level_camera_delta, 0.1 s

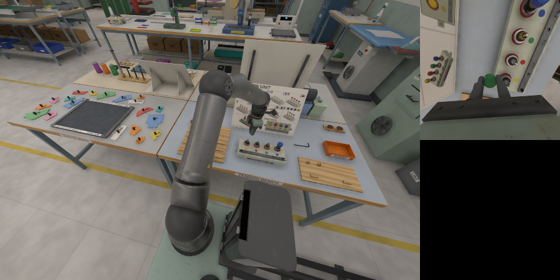R 252 632 599, 1 100 0, 6 0 -100, 27. Base. Camera 735, 0 77 64, 100 0 0

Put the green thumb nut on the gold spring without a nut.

R541489469500484500493
